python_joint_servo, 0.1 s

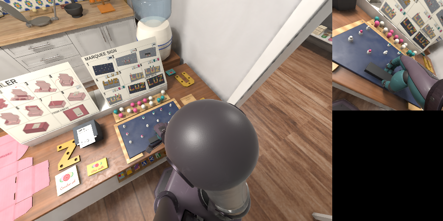R joints -90 27 -22 141 3 -23 16, 200 322 36, 0 2 -100, 58 81 2, 23, tips 14 26 124, 23 64 125, 6 64 124, -10 43 56, -22 42 51. Torso joints 688. Base. Camera 0 184 718, 46 23 -86, 44 -90 0
arm.servo_j([-1.564, 0.471, -0.390, 2.458, 0.048, -0.394, 0.276])
arm.gripper.move(0.023)
arm.move_thumb(0.014, 0.026, 0.124)
arm.move_index(0.023, 0.064, 0.125)
arm.move_middle(0.006, 0.064, 0.124)
arm.move_ring(-0.010, 0.043, 0.056)
arm.move_little(-0.022, 0.042, 0.051)
torso.move(0.688)
base.move(0.000, 0.000, 0.000)

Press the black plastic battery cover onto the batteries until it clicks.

arm.servo_j([-1.569, 0.462, -0.395, 2.459, 0.051, -0.387, 0.268])
arm.gripper.move(0.007)
arm.move_thumb(0.019, 0.064, 0.108)
arm.move_index(0.021, 0.045, 0.118)
arm.move_middle(0.005, 0.048, 0.117)
arm.move_little(-0.021, 0.042, 0.051)
